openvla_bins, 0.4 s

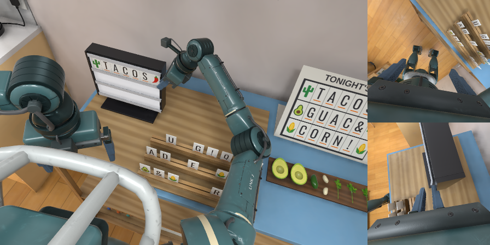R -75 -133 846, -58 35 74, 31 -74 59, 16. L -208 75 494, -6 60 80, 97 -15 19, 110. Base. Camera 832, 7 -60 -80

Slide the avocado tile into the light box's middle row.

123 127 128 128 128 128 38 128 128 128 128 128 128 255 128 128 128
